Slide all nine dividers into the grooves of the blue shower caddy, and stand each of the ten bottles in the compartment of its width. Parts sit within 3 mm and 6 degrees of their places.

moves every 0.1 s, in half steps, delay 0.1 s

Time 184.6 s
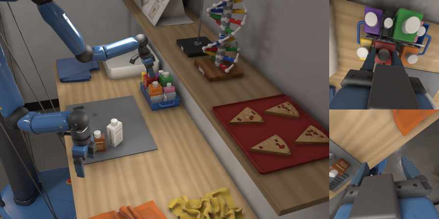C537 R430740479500600500480500402094e361705511 L491750677524597508533500406046e404698639

hold
L498484500
L498470498
L500468498
L497472492500498500500
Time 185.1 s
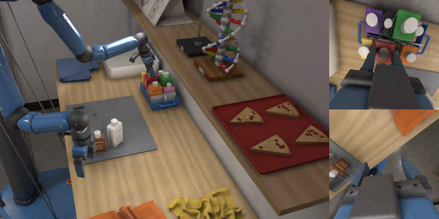C537 R430740479500600500480500402094e361705511 L490747677524597508533500406046e404698639

L492474475500494500500
L484480452500490500500
L478482429500488500500
L471484412500484500500
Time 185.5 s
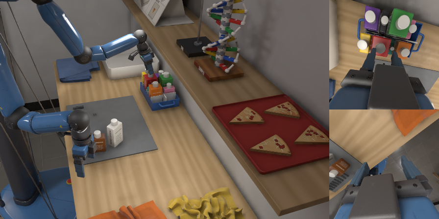C537 R430740479500600500480500402094e361705511 L489741671524597510537500407046e401699636

L469486402500484500500
L469490400500484500500
L469494402498484500500
L471494401498486500500
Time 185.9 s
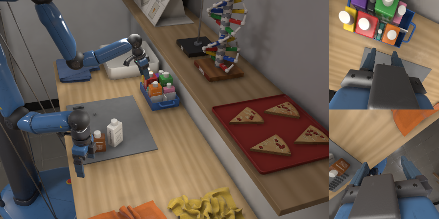C537 R430740479500600500480500402094e361705511 L482738650523596513548500412046e393703628

L475496401500486500500
L477498400500484502500
L477502400498484502500
L477504398498484500500
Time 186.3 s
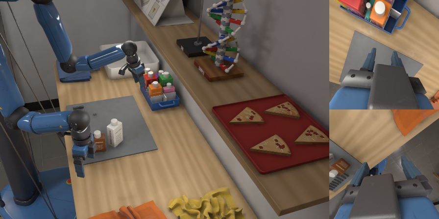C537 R430740479500600500480500402094e361705511 L476737628521596516558500419046e388705622

L475508399498484500500
L471508401500486500500
L467508402500486500500
L462508405498484500500
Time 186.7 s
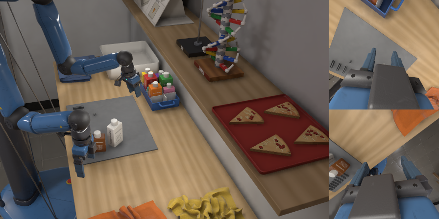C537 R430740479500600500480500402094e361705511 L470739606519597518567500426046e386705618

L458506406498484500500
L454506408498484500500
L452506411498484500500
L451506411498486500500
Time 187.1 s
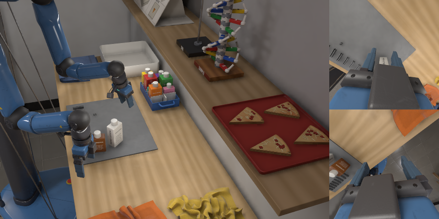C537 R430740479500600500480500402094e361705511 L461740585517597520576500435046e385705613

L454506421500486500500
L460508434500488500500
L472510452498490500500
L481510471498492502500
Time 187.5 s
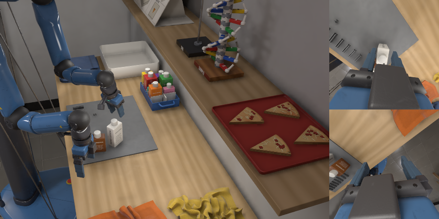C537 R430740479500600500480500402094e361705511 L451742568515596522582500443046e385704607

L490512488
L497510496
L500506500
hold
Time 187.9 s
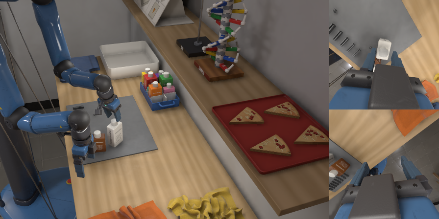C537 R430740479500600500480500402094e361705511 L448744564514597522584500446046e385704606

hold
hold
hold
L500514500
L500526500
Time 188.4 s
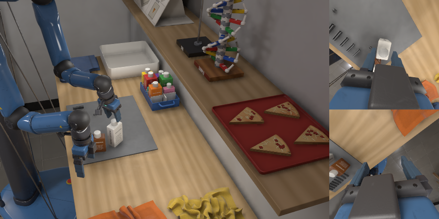C537 R430740479500600500480500402094e361705511 L449745563514597522584500446046e385704606

L500530500
L500528500500500500460
L500518500500500498460
L498508500500500498460
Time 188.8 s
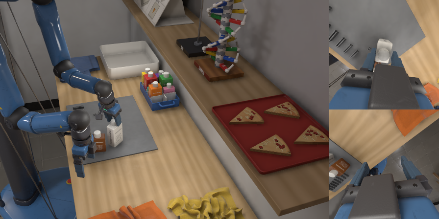C537 R430740479500600500480500402094e361705511 L449751564514597522584500446046e384704607

hold
L500498500500500500462
hold
hold
hold
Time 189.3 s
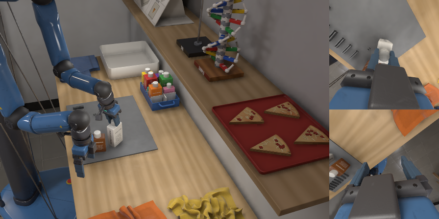C537 R430740479500600500480500402094e361705511 L448752564514597522584500446030e384704607

hold
hold
L500496500
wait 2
L500498500
L500496500
L500490502
L505484505500502500500
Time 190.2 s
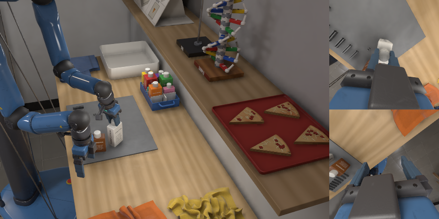C537 R430740479500600500480500402094e361705511 L449752564514597522584500446030e384704607

L520480523500506500500
L535476541500510500500
L549474561500512500500
L559474573500512500500
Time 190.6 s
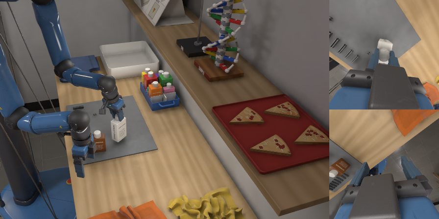C537 R430740479500600500480500402094e361705511 L454747570515597521581500442030e385704608

L566476578500514500500
L566476576502514500500
L566476576502514500500
L566476578500514498500
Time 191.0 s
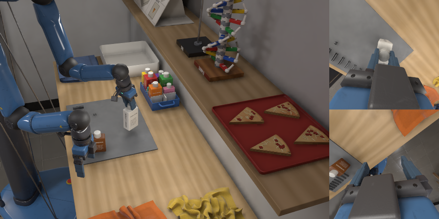C537 R430740479500600500480500402094e361705511 L469742587517597519575500434030e389704611

L566476578500514498500
L566476576500516500500
L568476576502516500500
L568476576502516500500
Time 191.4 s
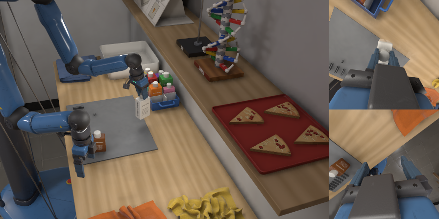C537 R430740479500600500480500402094e361705511 L483738604519597517567500425030e397702614

L567474574500520498500
L567474574500524498500
L567478574500524500500
L568482576502522500500
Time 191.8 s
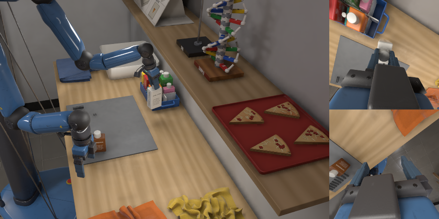C537 R431740479500600500480500402094e361705511 L499733621522597513554500416030e407698619

L566486578502520500500
L564488576500518500500
L559488573500514498500
L552490566500512498500
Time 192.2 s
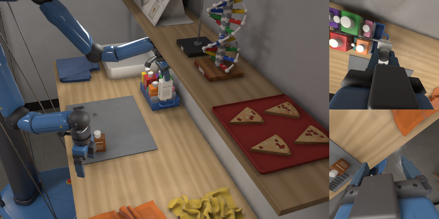C537 R431740479500600500480500402094e361705511 L514731638523597510541500409030e420690626

L541496552500510500500
L531500537502508500500
L515502518502506498500
L505504505
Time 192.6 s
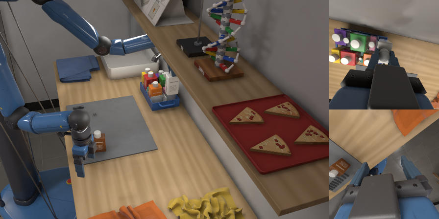C537 R431740479500600500480500402094e361705511 L522731649524597509534500406030e429683632

hold
hold
hold
hold
hold
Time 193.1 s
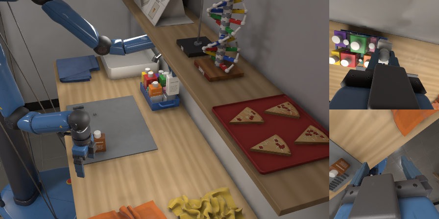C537 R430740479500600500480500402094e361705511 L522731649525596509533500406030e429683632

L494504503
L489512506
L491522506
L496526503
